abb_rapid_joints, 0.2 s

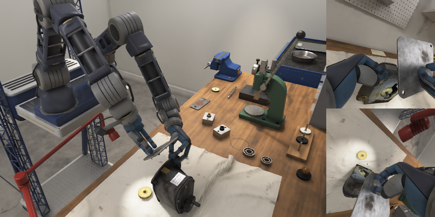R joints 16 32 0 94 -149 -47 -12, 764 -229 196, 76 -1 -65, -55 53 -65, 18, tips 11 24 104, 16 54 105, 4 55 105, -10 48 102. L joints -23 53 -11 98 143 53 -77, 810 -163 143, 12 -93 -35, -99 -13 1, 0, tips 10 -33 104, 17 -38 104, 1 -45 105, -11 -46 103. Torso joints 626. Camera 1123 -674 704, -48 70 -54, 83 56 -1
T_ROB_R: MoveAbsJ [15.7,31.9,-0.2,94.2,-149.3,-47.2,-11.9], vmax, fine, tool0;
T_ROB_R: g_MoveTo 17.8;
T_ROB_R: Set_thumb [10.6,23.8,104.3];
T_ROB_R: Set_index [16.3,53.8,105.4];
T_ROB_R: Set_middle [4.5,54.8,105.2];
T_ROB_R: Set_ring [-10.2,48.3,102.3];
T_ROB_L: MoveAbsJ [-23.0,52.7,-10.6,98.0,142.9,52.7,-76.7], vmax, fine, tool0;
T_ROB_L: g_MoveTo 0.0;
T_ROB_L: Set_thumb [10.1,-32.9,103.8];
T_ROB_L: Set_index [17.4,-38.1,103.9];
T_ROB_L: Set_middle [0.8,-45.0,104.6];
T_ROB_L: Set_ring [-11.4,-45.7,103.3];
Set_torso [625.5];

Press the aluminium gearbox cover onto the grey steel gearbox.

T_ROB_R: MoveAbsJ [15.8,31.9,-0.2,94.2,-149.2,-47.2,-12.0], vmax, fine, tool0;
T_ROB_R: g_MoveTo 2.7;
T_ROB_R: Set_thumb [15.0,49.8,94.3];
T_ROB_R: Set_index [16.4,36.1,98.5];
T_ROB_R: Set_middle [4.1,45.6,101.0];
T_ROB_R: Set_ring [-10.2,48.9,102.3];
T_ROB_L: MoveAbsJ [-21.7,52.1,-9.5,94.9,137.8,47.0,-69.6], vmax, fine, tool0;
T_ROB_L: Set_thumb [18.6,-69.7,79.6];
T_ROB_L: Set_index [15.4,-23.1,94.9];
T_ROB_L: Set_middle [3.8,-33.6,98.0];
T_ROB_L: Set_ring [-9.4,-34.7,98.3];
